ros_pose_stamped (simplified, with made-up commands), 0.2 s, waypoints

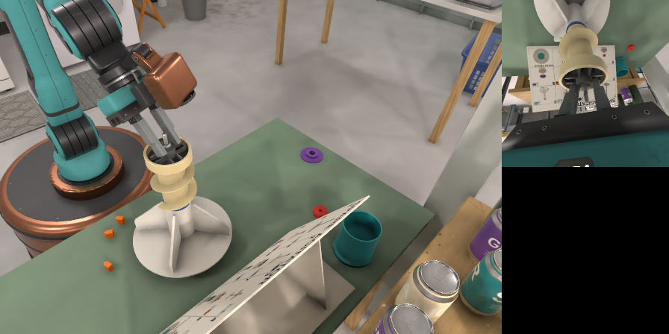R 702 -145 306, 57 1 -82, -2 100 0, 27. Base. Camera 1092 -475 724, -39 61 -69, 84 55 2
pose: {position: {x: 0.7025, y: -0.1453, z: 0.3062}, orientation: {x: -0.009, y: 0.954, z: 0.003, w: 0.300}}
gripper: {position: 0.0272}
base: {forward: 0.0000, left: 0.0000, turn_left: 0.000}

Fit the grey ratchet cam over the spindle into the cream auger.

pose: {position: {x: 0.7027, y: -0.1446, z: 0.3069}, orientation: {x: -0.009, y: 0.954, z: 0.003, w: 0.300}}
gripper: {position: 0.0422}
